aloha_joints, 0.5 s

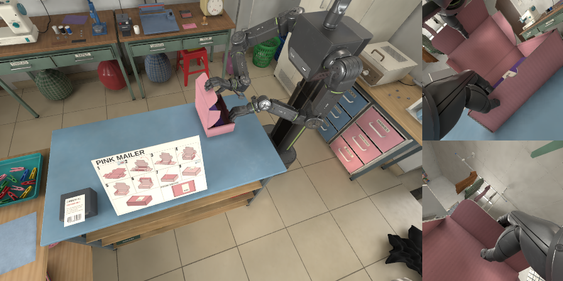R joints 62 20 -93 96 -42 -77 101, 614 11 1063, 90 5 -43, 42 4 90, 38, tips 12 14 105, 18 65 105, 4 65 105, -11 65 102, -23 66 92. L joints -4 7 -27 113 -20 -48 27, 487 61 879, 42 -7 -90, -89 12 -43, 0, tips 13 -34 104, 17 -45 105, 3 -43 105, -11 -42 102, -24 -44 91. Torso joints 793. Base. Camera 870 713 1777, -21 -50 -84, -95 30 6
[-0.072, 0.121, -0.472, 1.969, -0.355, -0.834, 0.478, 0.00, 0.013, -0.034, 0.104, 0.017, -0.045, 0.105, 0.003, -0.043, 0.105, -0.011, -0.042, 0.102, -0.024, -0.044, 0.091, 1.079, 0.357, -1.617, 1.674, -0.739, -1.338, 1.770, 0.47, 0.012, 0.014, 0.105, 0.018, 0.065, 0.105, 0.004, 0.065, 0.105, -0.011, 0.065, 0.102, -0.023, 0.066, 0.092, 0.793, 0.000, 0.000, 0.000]

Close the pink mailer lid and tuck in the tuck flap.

[-0.075, 0.115, -0.469, 1.951, -0.365, -0.822, 0.485, 0.00, 0.013, -0.052, 0.097, 0.017, -0.035, 0.101, 0.004, -0.035, 0.102, -0.009, -0.035, 0.099, -0.023, -0.042, 0.091, 1.039, 0.376, -1.486, 1.823, -0.564, -1.353, 1.575, 0.47, 0.012, 0.014, 0.104, 0.018, 0.065, 0.105, 0.004, 0.065, 0.105, -0.011, 0.066, 0.102, -0.023, 0.066, 0.092, 0.792, 0.000, 0.000, 0.000]
